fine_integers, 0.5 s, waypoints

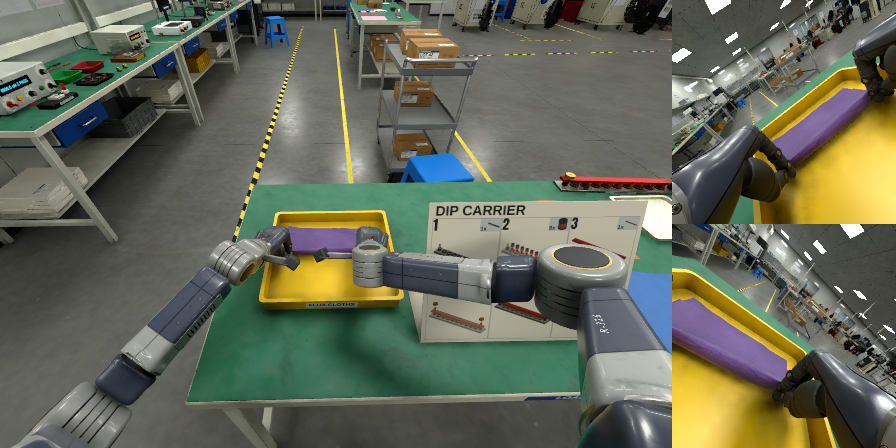R 630 -73 24, 30 -5 -95, 94 -13 30, 0, tips 13 50 122, 22 44 123, 0 56 124, -10 43 56, -22 42 51. L 628 128 25, 28 -16 -95, -94 17 -30, 0, tips 13 -47 119, 22 -42 123, 5 -60 123, -10 -43 56, -22 -42 51. Base. Head 0 43. Camera 117 0 613, 73 0 -68, 0 -100 0
63008,-7330,2426,21745,18993,2798,0,1279,5014,12157,2193,4374,12317,16,5647,12387,-1037,4279,5584,-2188,4198,5106,62769,12811,2504,-19021,23099,-4593,0,1251,-4695,11942,2195,-4192,12262,485,-6009,12289,-1005,-4285,5588,-2188,-4159,5081,0,0,0,4,7495

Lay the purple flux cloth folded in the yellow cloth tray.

63920,-7380,2397,21656,19026,2892,0,1974,7777,10466,1822,3194,11693,466,4099,11595,-1060,4311,5567,-2144,4195,5099,63647,12918,2535,-18971,23142,-4623,0,1893,-6744,10834,1749,-3027,11640,555,-4958,11809,-997,-4243,5588,-2139,-4131,5101,-2,10,1,23,7497
